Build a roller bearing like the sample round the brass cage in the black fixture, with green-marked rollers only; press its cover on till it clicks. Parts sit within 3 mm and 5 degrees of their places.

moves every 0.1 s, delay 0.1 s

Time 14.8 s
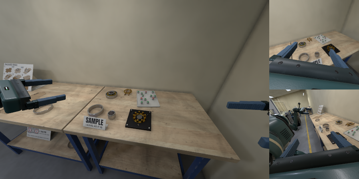C530 R561545288407519532533501595110e609598231 L417546328552526581577526442110e381597247 E499529

hold
B505499503
B518496509
B533493517
B545490522
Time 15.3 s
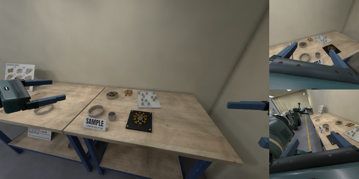C529 R561545288407519532533501594110e609599232 L417545328552526581577526442110e381597248 E499529

B548490524
B542491521
B528494514
B511498506
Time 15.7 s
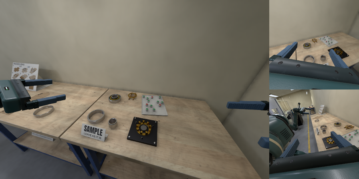C530 R561545288407519532533501595110e609598228 L417546328552526581577526442110e381597246 E499529

hold
hold
hold
hold
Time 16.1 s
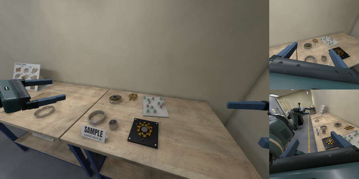C530 R561545288407519532533501595110e609598231 L417546328552526581577526442110e381597248 E499529

hold
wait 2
L500501501499500500460
L502508506497500502460
L503517512494499504461
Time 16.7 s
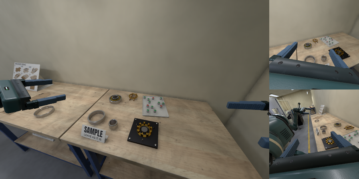C530 R561545288407519532533501595110e609598231 L417546328552527581577525442107e381597247 E499529

L505527519489498506500
L505533522485498507500
L505535523484498508500
L505534522484497508500
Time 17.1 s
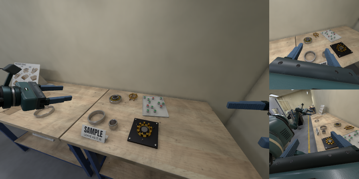C530 R561545288407519532533501595110e609599231 L419558336547545576576522439068e376590250 E499529

L505532520484497508500e498485522
L504531519484497509500
L504531519484498509500
L503530519484498508500
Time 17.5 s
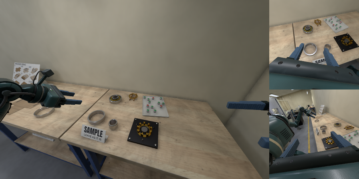C530 R561545288407519532533501595110e609598231 L421571345538567564576517437068e377584261 E499529

L504529518484497508500
L504529517484497509500
L504530516484498509500
L503530516484498508500
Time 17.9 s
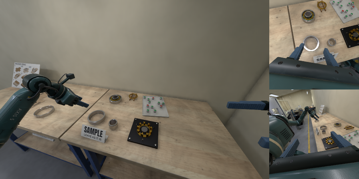C530 R561545288407519532533501595110e609598231 L423582352528583549577512437068e381581270 E499529

L503531516484497508500
L503531516484497509500
L503532516485498509500
L503533516485498508500
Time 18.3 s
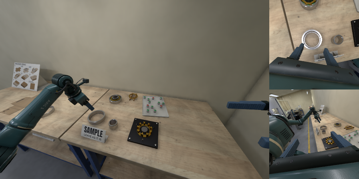C530 R561545288407519532533501595110e609598231 L424597359514596525578505437068e392578284 E499529

L503536515485497508500
L503536512486497508500
L501531507489498506500
L500523503494499504500
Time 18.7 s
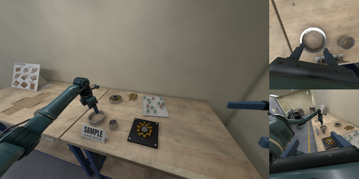C530 R561545288407519532533501595110e609598231 L426612365502600504580500439068e403576293 E499529

L499512501498500502500
L500504500
L500500500500500500500
hold
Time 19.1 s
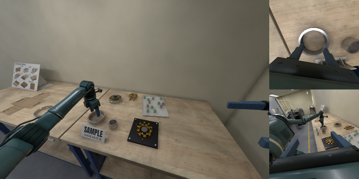C530 R561545288407519532533501595110e609598231 L425616365500600500580500440068e405576294 E499529

hold
L500508502e504504500
L500515504e507506500
L501518503
L501514502
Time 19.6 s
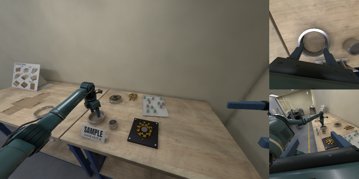C530 R561545288407519532533501595110e609599231 L426621366500600500580500440068e407578294 E499529

L500509500
hold
hold
hold
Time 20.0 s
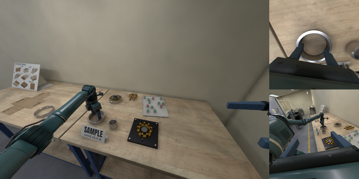C530 R561545288407519532533501595110e609599231 L426624366500600500580500440068e407578294 E499529

L500500500500500500516
hold
hold
hold
hold
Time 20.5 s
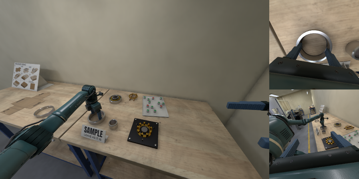C530 R561545288407519532533501595110e609599231 L426624366500600500580500440080e407578294 E499529

hold
L500495500
L500486500
L505473499
L515460496
L528462491e500486507
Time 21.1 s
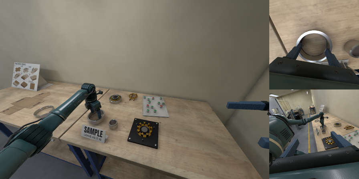C530 R561545288407519532533501595110e609598230 L426619366500600500580500440080e407577294 E499529

L541471488e500485506
L549483484e502485507
L552491482e505487507
L553495482499499499500e511489508
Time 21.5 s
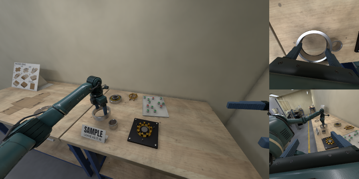C530 R561545288407519532533501595110e609598231 L441608361500600500580501440080e407571297 E499529

L553497482e516492509
L554497482e520492510
L553498483e523493510
L553497483e527496509
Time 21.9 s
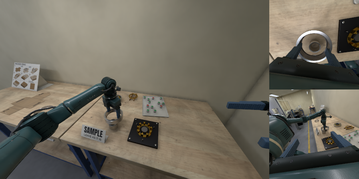C530 R561545288407519532533501595110e609599231 L466607353500600500580500441080e416567301 E499529

L553497482
L552497482
L552498483
L551499483
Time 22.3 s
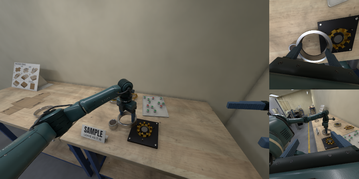C530 R561545288407519532533501595110e609598231 L488607346500600500580500441080e430567304 E499529

L549500484500499500500
L541501487
L528504491
L515504495
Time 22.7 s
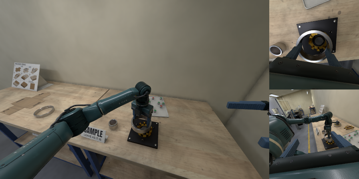C530 R561545288407519532533501595110e609598231 L507609340499600500581500441080e443567304 E499529

L505502498
hold
hold
L500497499
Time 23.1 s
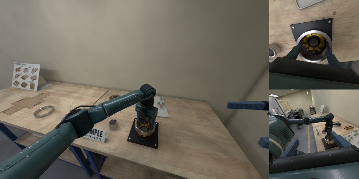C530 R561545288407519532533501595110e609598231 L510610339500600500581500441080e444568304 E499529

L500501500
L499507501
L499511501
L500510500
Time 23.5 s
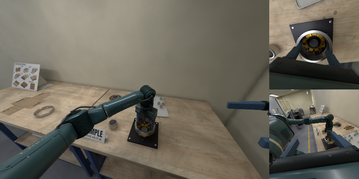C530 R561545288407519532533501595110e609598231 L510613339500600500581500441080e444568304 E499529

L500508499
L500508499
L500508500
L500508500
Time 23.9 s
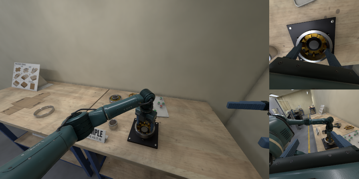C530 R561545288407519532533501595110e609598231 L510618339500600500581500441080e444571303 E499529

L500505500
L500501499
hold
hold
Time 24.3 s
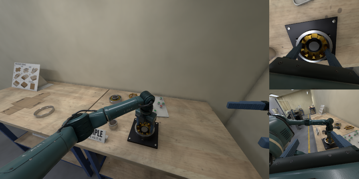C530 R561545288407519532533501595110e609598231 L510620339499600500581501441080e444572303 E499529

L500499500500500499490
L500499500499500499490
L500499500499500499490
L500500500500500500497
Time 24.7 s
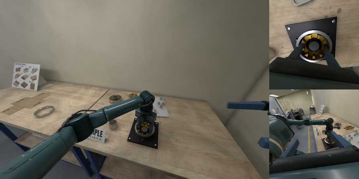C530 R561545288407519532533501595110e609599231 L510620340500600500581500441070e444572303 E499529

L500495500
L500486500
L496474500501499499500
L490464499503497499500e487490504
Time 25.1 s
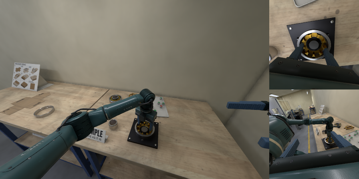C530 R561545288407519532533501595110e609599231 L510616340500600501581500441068e444570303 E499529

L479461499505494498500e473486505
L467466497505493498500e460483504
L456474496506493497500e447483500
L452482495506492497500e443487494
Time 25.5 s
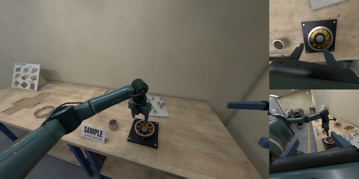C530 R561545288407519532533501595110e609599231 L499600339503600508585502448068e433565305 E499529

L449489495506492497500
L448494496507492497500
L447497496507491497500
L448499495507491497500
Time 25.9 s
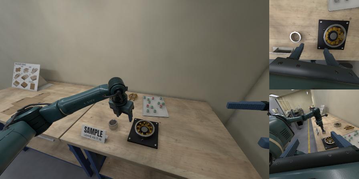C530 R561545288407519532533501595110e609599231 L475596337506598521592502461068e404562298 E499529

L449500495507492497500
L449499496507492497500
L448499496507492497500
L448500495507492497500
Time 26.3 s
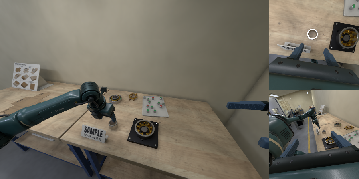C530 R561545288407519532533501595110e609599231 L453596335508594533596502472068e384563284 E499529

L449500495506492498500
L451499496506493498500
L459499497505495498500
L469500497503496499500
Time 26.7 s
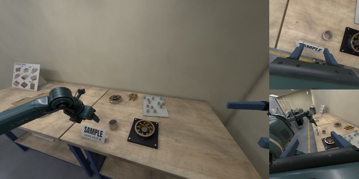C530 R561545288407519532533501595110e609599231 L434595333507591541598500481068e372561270 E499529

L482500498
L493500499501499500500
L498500500
L500500500500500500500
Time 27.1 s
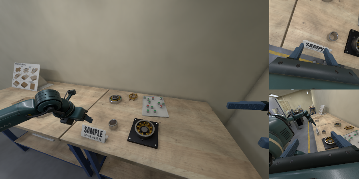C530 R561545288407519532533501595110e609599231 L428595333507590544599500484068e367559261 E499529

hold
B500499504
B501495515
B502490530
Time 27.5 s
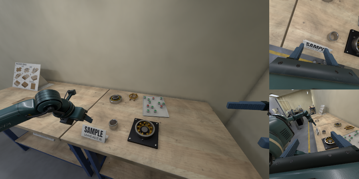C530 R561545288407519532533501595110e609599231 L428595333507590543599500484068e367559261 E499529

B503485546
B505482558
B506479567
B506478571
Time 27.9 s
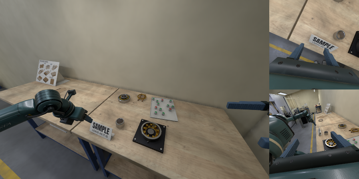C530 R561545288407519532533501595110e609599231 L428595333507590543599500484068e367559261 E499529

B506478571
B506479567
B505482558
B504486547
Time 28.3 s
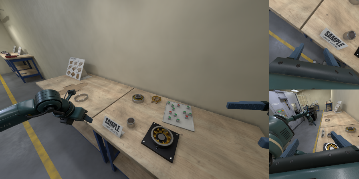C530 R561545288407519532532501595110e609599231 L428595333507590543599500484068e367559261 E499529

B502490533
B501495517
hold
hold
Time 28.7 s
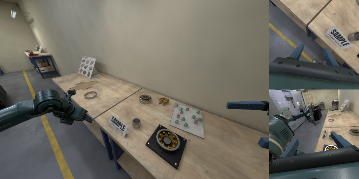C530 R561545288407519532532501595110e609599231 L428595333507590543599500484068e367559261 E499529

hold
hold
R502507507498502498460
R504515516497504496460
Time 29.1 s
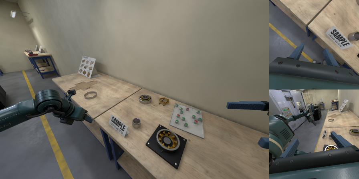C530 R562546289408520533534502594110e609598231 L428595333507590543599500484068e367559261 E499529

R506523526494507494460
R507530533492509492460
R509533536491511490460
R509533535491512489460
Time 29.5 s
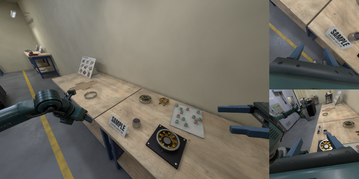C530 R564556300413532539543507590078e611597230 L428595333507590543599500484068e367559261 E499529

R509533534491512489460
R510532533490512490466
R510531533490512489500
R510530532490512489500
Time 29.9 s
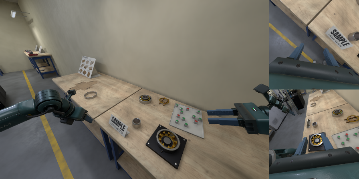C530 R568570314427550546559511580042e615591230 L428595333507590543599500484068e367559261 E499529

R509530531491512489500
R509530530491512490500
R509530530491512490500
R509531529491512489500
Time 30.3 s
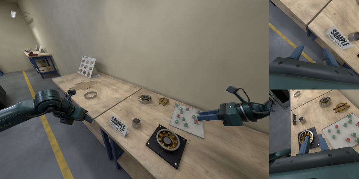C530 R572583327444567549572512568030e622580234 L428595333507590543599500484068e367559261 E499529

R509532529490512489500
R511533529490512489500
R511534529491513489500
R509536528491512490500
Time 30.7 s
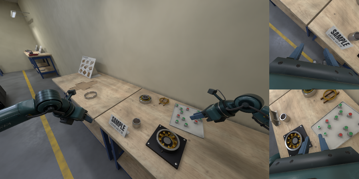C530 R576597339464581546584508553030e624570245 L428595333507590543599500484068e367559261 E499529

R508539526491511490500
R507539523492510490500
R504532514495508493500
R502523506497505496500
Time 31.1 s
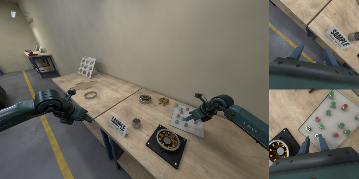C530 R580615350483591539592501538030e616580260 L428595333507590543599500484068e367559261 E499529

R501512502
hold
hold
R500500500
R500501500
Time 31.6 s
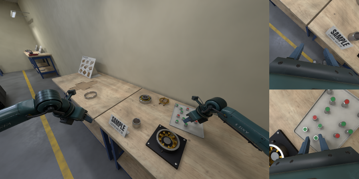C530 R580618350485591538593500536030e615582260 L428595333507590543599500484068e367559261 E499529

R502507501
R503514502
R502516502
R500514501
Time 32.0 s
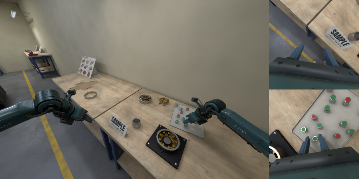C530 R581622351485591538593500536030e614582260 L428595333507590543599500484068e367559261 E499529

R500509500
hold
hold
hold
R499500500500500500485
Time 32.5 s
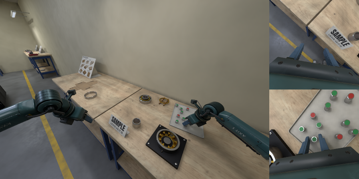C530 R581625351485591538593500536030e614584260 L428595333507590543599500484068e367559261 E499529

hold
hold
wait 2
R500500500500500500496
R500494500
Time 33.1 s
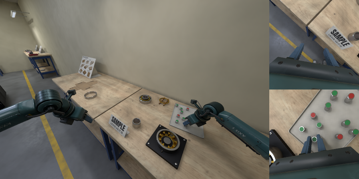C530 R581625351485591538593500536019e614584260 L428595333507590543599500484068e367559261 E499529

R500485500500499500500
R497478497500494500500
R493476493500487500500
R489478490500482500500
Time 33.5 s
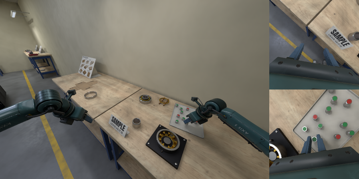C530 R580618350483591537591500542019e615582260 L428595333507590543599500484068e367559261 E499529

R485484488500481500500
R483489486500481500500
R482492485500481500500
R483495484499482500500
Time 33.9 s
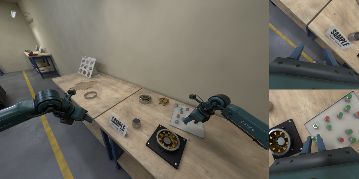C530 R572611344472591530573500568019e617578260 L428595333507590543599500484068e367559261 E499529

R482497484500482500500e499503499
R482498484500481500500
R482499484500481500500
R483499485500481500500
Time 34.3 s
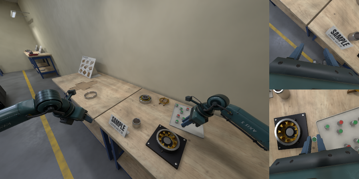C530 R565610337466591522552499585019e616579260 L428595333507590543599500484068e367559261 E499529

R483500484499481500500
R483500484499481500500
R483500483500481500500
R481500482500481501500
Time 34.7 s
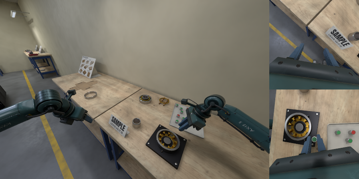C530 R557610330461591511527500596019e615580262 L428595333507590543599500484068e367559261 E499529

R481501482500482501500
R482502483500483500500
R485504485500486500500
R489504490500491500500
